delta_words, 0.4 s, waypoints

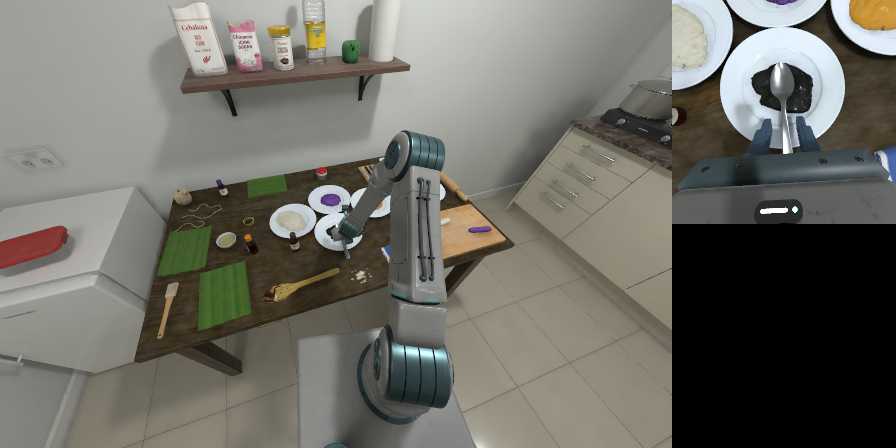R 31 773 604, -11 88 46, 97 -1 24, 34. Base. Camera 839, 0 75 66, 100 0 0

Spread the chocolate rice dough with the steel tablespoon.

R left 8 down 28 away 22 cw 4 B500500500
